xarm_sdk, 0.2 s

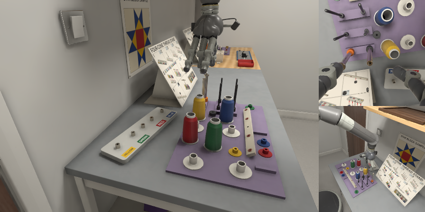R 606 -251 211, -2 3 -100, 19 98 3, 86, tips 0 -63 176, 30 122 160, 0 47 178, -30 121 160. Base. Camera 511 503 404, 33 -83 -44, -94 -35 -4
arm.set_servo_cartesian([606.5, -251.3, 211.1, 178.5, -1.4, 169.1])
arm.set_gripper_position(482)
arm.move_thumb(0.0, -62.5, 175.7)
arm.move_index(30.3, 121.5, 159.9)
arm.move_middle(0.0, 47.1, 178.0)
arm.move_ring(-30.3, 121.5, 159.9)
base.move(0.0, 0.0, 0.0)

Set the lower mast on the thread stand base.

arm.set_servo_cartesian([611.6, -253.7, 201.0, 178.8, -0.4, 168.6])
arm.set_gripper_position(376)
arm.move_thumb(0.0, -52.5, 175.7)
arm.move_index(30.3, 124.5, 157.0)
arm.move_middle(0.0, 35.1, 178.0)
arm.move_ring(-30.3, 124.5, 157.0)
base.move(0.1, 0.0, 0.0)
